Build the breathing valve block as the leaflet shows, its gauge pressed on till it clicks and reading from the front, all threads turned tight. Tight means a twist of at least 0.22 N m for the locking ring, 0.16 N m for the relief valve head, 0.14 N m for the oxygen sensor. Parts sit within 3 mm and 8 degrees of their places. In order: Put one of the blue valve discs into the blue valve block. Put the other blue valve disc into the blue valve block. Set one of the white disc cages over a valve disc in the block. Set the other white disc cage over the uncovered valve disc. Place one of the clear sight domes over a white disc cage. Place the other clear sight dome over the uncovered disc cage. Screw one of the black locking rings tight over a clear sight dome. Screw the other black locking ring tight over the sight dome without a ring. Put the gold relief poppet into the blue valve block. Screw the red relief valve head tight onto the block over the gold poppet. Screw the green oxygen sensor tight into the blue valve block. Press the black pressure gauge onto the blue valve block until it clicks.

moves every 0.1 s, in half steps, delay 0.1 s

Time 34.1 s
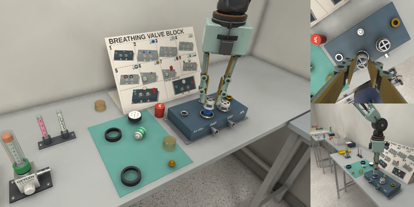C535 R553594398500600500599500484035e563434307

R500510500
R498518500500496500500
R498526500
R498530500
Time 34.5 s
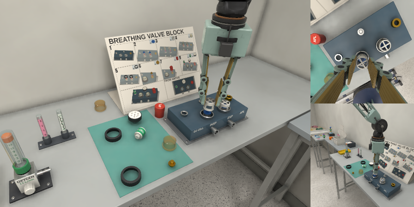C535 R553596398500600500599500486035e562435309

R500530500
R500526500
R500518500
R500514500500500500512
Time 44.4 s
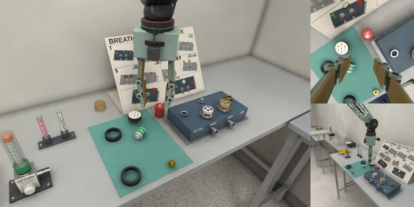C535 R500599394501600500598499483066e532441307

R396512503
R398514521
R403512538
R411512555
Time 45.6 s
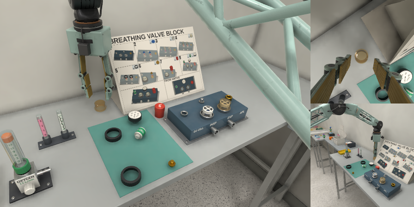C535 R450609421501600499599499483066e503484325

R502504504
hold
hold
R500508502
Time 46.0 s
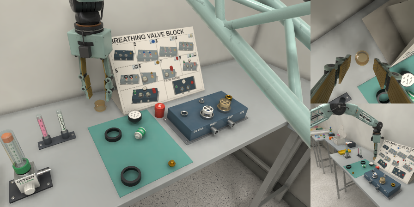C535 R451610421500600500599500483066e504483325

R500520502
R500534502
R500540500
R500534500
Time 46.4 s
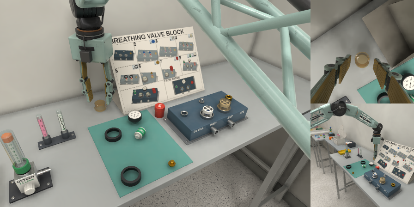C535 R451616422500600500599500483066e503486326

R500522500
R500508500
hold
hold
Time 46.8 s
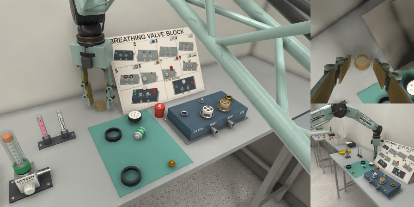C535 R451619422500600500599500483066e503488327

R500500500500500500473
R500500500
hold
hold
hold
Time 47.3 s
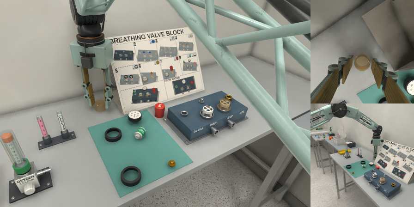C535 R451619422500600500599500483042e503488327

hold
hold
R500500500500500500496
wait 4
R500488500
R504474498
R514458482
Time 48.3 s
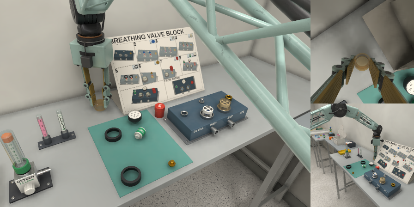C535 R451617421500600500599500483041e503486326

R526452463
R542454441
R555466426
R560478419
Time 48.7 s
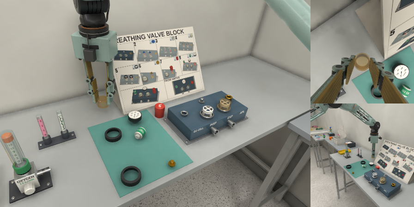C535 R459608410499600502598501483041e509466317

R562482419
R569482425
R578482436
R588482455
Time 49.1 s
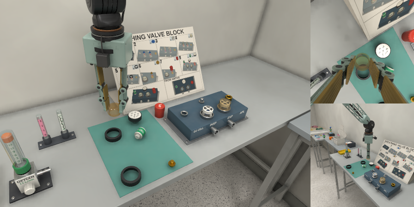C535 R474604393499600502599502483041e518448308

R596484474
R600484492
R603482505
R604482515
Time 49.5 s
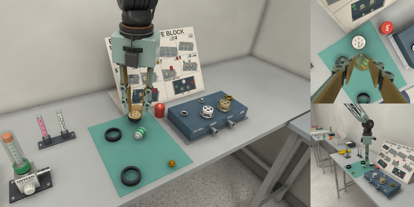C535 R496600390499600501599501483041e531440305

R602482518
R600482516
R602484516
R604482515
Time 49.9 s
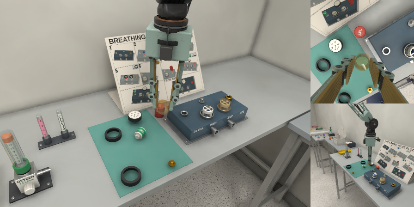C535 R518596393499600500599501483041e544436306

R602482516
R600482516
R600486516
R592490513
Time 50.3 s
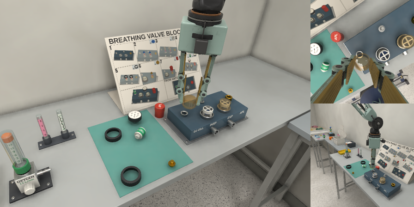C535 R540592396499600500599501483041e557433306

R580496512
R553506507
R526514503
R506512501
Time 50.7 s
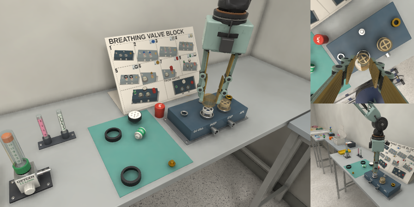C535 R553593398499600500598501483041e563434307

hold
hold
hold
R500508500
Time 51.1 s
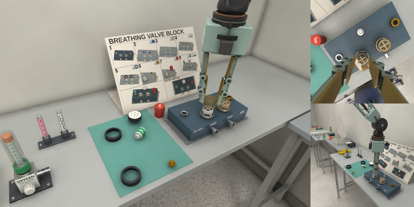C535 R553594398500600500599500483041e563434307

R500518500
R498528502
R498530500
R500530500
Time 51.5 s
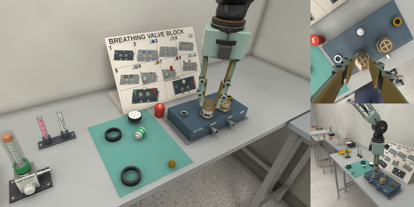C535 R552599398500600500599500483041e562436310

R500524500
R500518500
R500514500500500500512
hold
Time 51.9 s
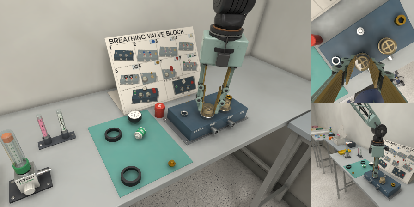C535 R553603398500600500599500483041e562438312

hold
R500500500
hold
hold
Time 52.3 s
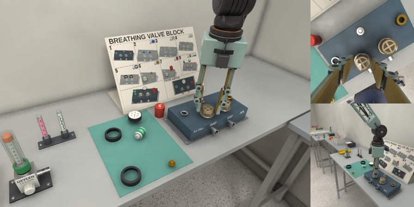C535 R553604398500600500599500483054e562439312

hold
R500488500
R498472498500500500526
R481454496
R459450492500494500500
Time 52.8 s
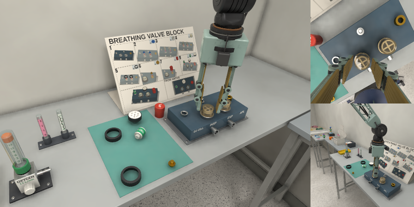C535 R552600398500600500598500483054e562436309

R430468485500474500500
R408496481500454500500
R395516481500446498500
R395520481500444500500
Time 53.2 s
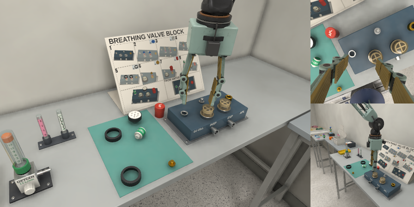C535 R535595395500600500600500507080e551434306

R397520480498444502500
R397520478498444502500
R395522479500444502500
R395520481500444502500
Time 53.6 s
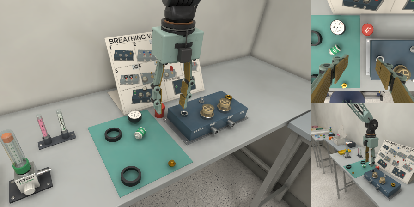C535 R513599390501600500588499548080e538437306

R397520480500444502500
R397522480498444502500
R397522478498446504500
R399524480500448504500
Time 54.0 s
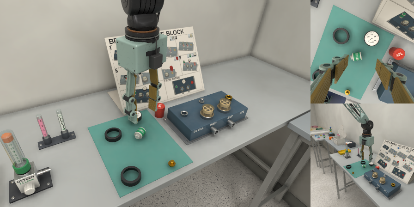C535 R490604386502600500560499580080e524443305

R410526481500458504500
R422532484500470504500
R451532493500484504500
R479526496
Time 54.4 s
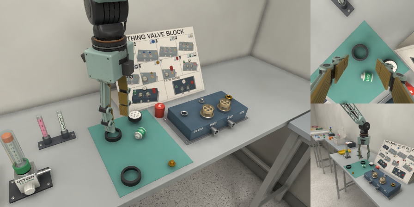C535 R471610382501600500534500594080e513448305

R498514500
hold
hold
hold
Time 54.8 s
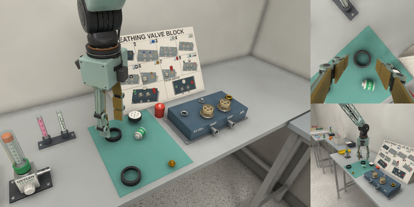C535 R470613382500600500534500594080e513449306

R500510500
R500520500
R500532500
R502538500
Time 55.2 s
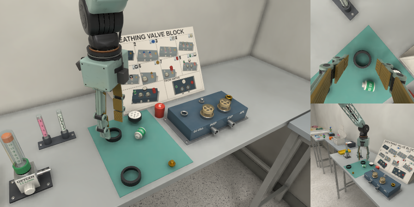C535 R470616382500600500534500594080e512451307

R502534500
R500520502
R500506500
R500502500
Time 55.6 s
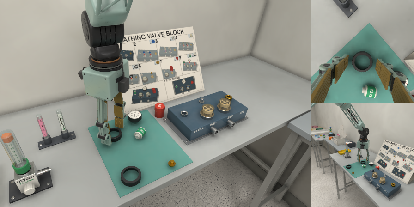C535 R470622382500600500534500594080e511454309

hold
R500500500500500500472
hold
hold
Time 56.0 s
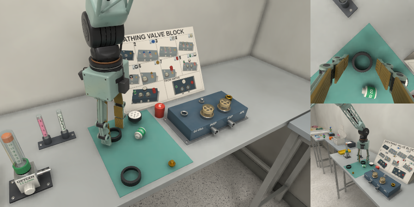C535 R470622382500600500534500594073e511454309

hold
hold
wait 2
R500500500500500500490
hold
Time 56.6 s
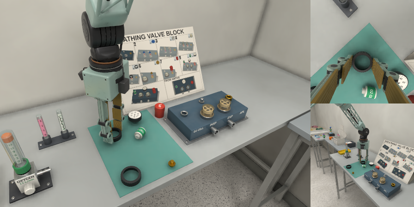C535 R470622382500600500534500594057e511454309

hold
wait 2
R500488500
R500470500
R508444503
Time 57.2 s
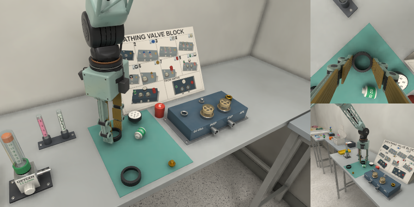C535 R470620382500600500534500594056e512452308

R521424506500498498500
R547422511498486498500
R573434521498472500500
R593456527498462500500
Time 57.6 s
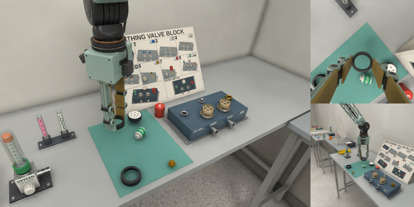C535 R477605384500600501527499596056e521443304

R601472528498458500500
R603484527500456498500
R605484527500454496500
R605484527502454496500
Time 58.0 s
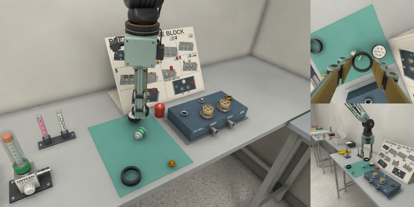C535 R499599390498600500494500600056e535438305

R603486527500454496500
R603484527500454498500
R604484529502454498500
R604484529502454498500
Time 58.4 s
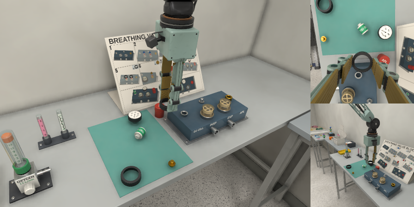C535 R522595396499600500460500592056e548436307

R603484527502456496500
R603484527500456496500
R603484527500454498500
R603488527500454498500
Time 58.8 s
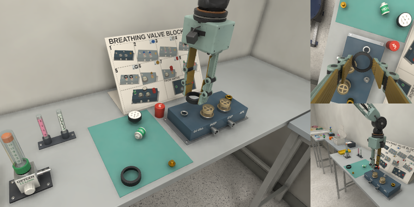C535 R545591402499600500431500572056e561436309

R603492527502456498500
R595502526502466498500
R581516522502476498500
R548526513502488496500
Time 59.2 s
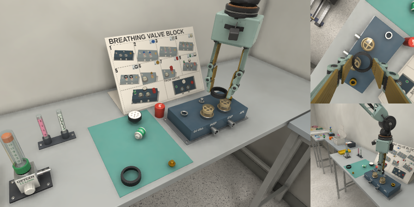C535 R567591407498600499413499549056e572438312

R519526506502496496500
R500518502
hold
hold
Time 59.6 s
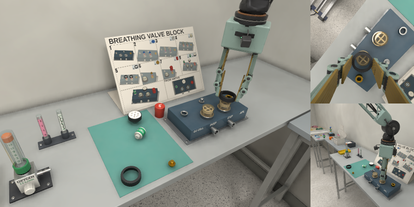C535 R571596408500600500411500546056e573440314

hold
R500510500
R500520500
R498530502
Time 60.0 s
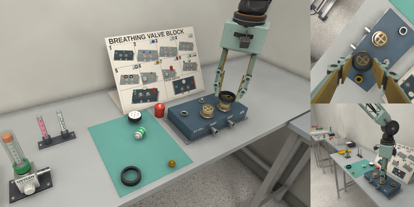C535 R571597408500600500411500546056e573441315

R498532500
R500532500
R500528500
R500520500
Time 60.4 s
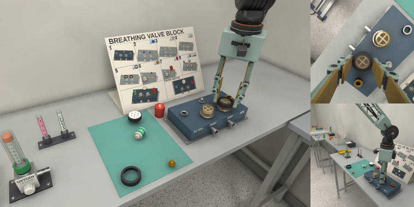C535 R571604408500600500411500546056e573444318

R500514498
R500508498
hold
hold
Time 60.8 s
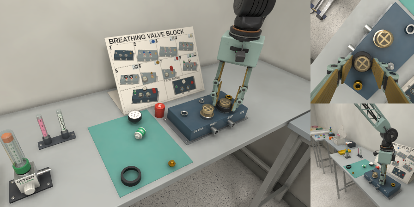C535 R571606408500600500411500546056e573445319

R500504500500534500500
R500504500500570500500
R500504500500582500500
R500504500500582500500
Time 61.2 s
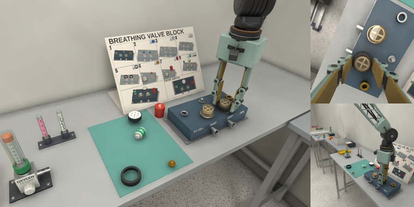C535 R571606408500600500437500577056e573445319

R500504500500582500500
R500504500500582500500
R500504500500582500500
R498504502502582500500
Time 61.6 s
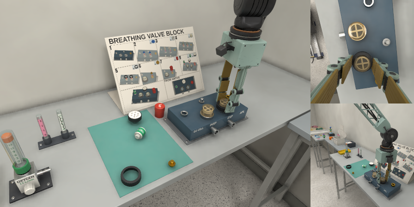C535 R571606408500600500493500600056e573445319

R498504502502582500500
R498504502502582500500
R500504502502582502500
R500504502502582502500
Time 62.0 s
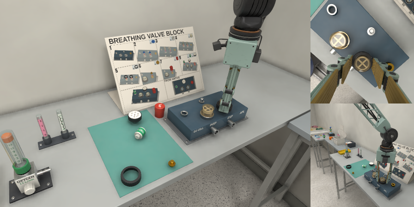C535 R571606408500600500553500585056e573445319

R498504502502582500500
R498504504500582500500
R498504504500580500500
R500504504502582500500
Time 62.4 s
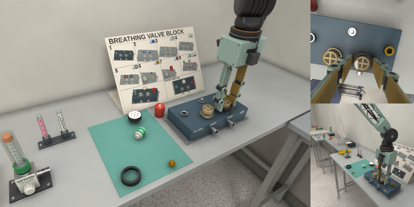C535 R571606408500600499592500539056e573445319

R500504504502582500500
R500504504502582500500
R500504504502582500500
R500504504502582500500
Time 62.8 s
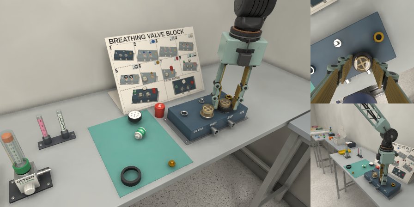C535 R571606408500600500598500479056e573445319

R500504504500582500500
R502504504500582500500
R502504504500582500500
R502504504502582498500
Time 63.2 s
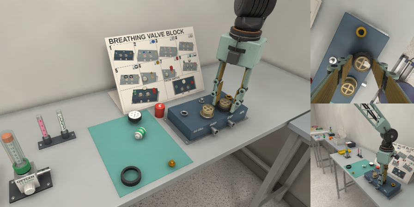C535 R570606408499600500567500426056e573445319

R502504504500582498500
R502504504500582500500
R502504504500582500500
R504504502500582498500
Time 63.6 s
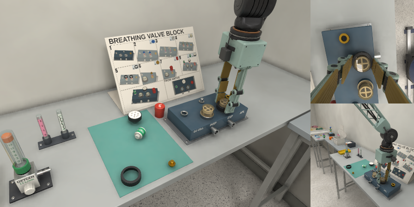C535 R570606408500600500504500400056e573445319

R504504502500582498500
R504504502500582500500
R504504502500582500500
R504504502500582500500
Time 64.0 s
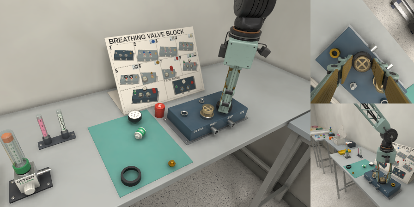C535 R570606408499600500452500412056e573445319

R502504502500576498500
R502504500500564498500
R502504500500546500500
R504502500500530500510
